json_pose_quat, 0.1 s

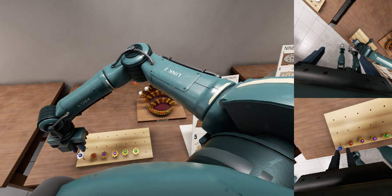R 422 60 129, -2 2 -100, -49 -87 -1, 21. L 450 202 484, 0 0 -100, 0 -100 0, 110. Base. Head -36 46. Camera 95 -47 636, 57 -41 -72, -58 -81 0
{"right": {"position": [0.422, 0.060, 0.129], "rotation": [0.006, -0.968, 0.251, 0.010], "gripper": 0.021}, "left": {"position": [0.450, 0.202, 0.484], "rotation": [0.000, -1.000, 0.000, -0.001], "gripper": 0.110}, "base": [0.000, 0.000, 0.000], "head": [-0.622, 0.798]}

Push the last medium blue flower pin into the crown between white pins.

{"right": {"position": [0.422, 0.072, 0.124], "rotation": [0.007, -0.968, 0.250, 0.010], "gripper": 0.020}, "left": {"position": [0.450, 0.201, 0.484]}, "head": [-0.620, 0.796]}
